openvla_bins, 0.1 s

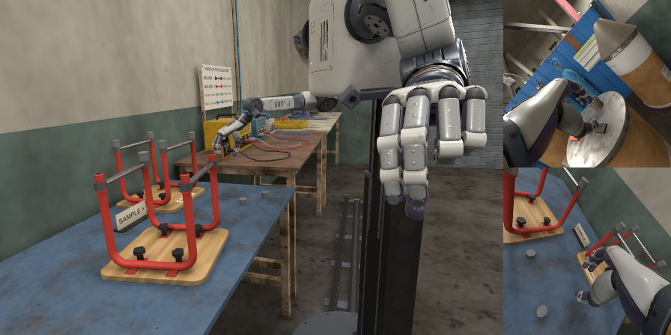R -100 -58 1248, -6 97 22, -94 2 -33, 46, tips 15 16 124, 24 77 125, 6 77 125, -10 41 66, -21 39 60. L 139 25 267, -16 94 -31, 53 34 77, 40, tips 15 -19 124, 23 -74 126, 6 -75 125, -10 -40 66, -21 -39 60. Base. Camera 1201, -4 -97 -25

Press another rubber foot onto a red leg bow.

137 145 134 130 124 124 122 128 128 128 128 128 128 128 128 128 128 128 128 128 128 128 128 128 128 128 128 128 108 128 128 128 128 128 128 128 128 128 128 128 128 128 128 128 128 128 128
